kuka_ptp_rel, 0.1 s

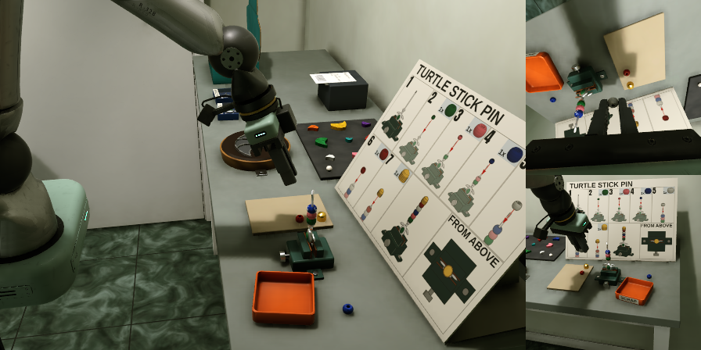R joints 16 10 4 115 -3 33 5, 535 -112 1008, 38 -10 -92, 25 97 0, 15. Torso joints 467. Camera 375 -838 1436, 14 85 -50, 99 -16 0

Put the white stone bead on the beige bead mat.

PTP_REL {A1 -0.48, A2 1.13, A3 0.16, A4 2.06, A5 -0.39, A6 -3.28, A7 -0.02}
GRIP(12.9)
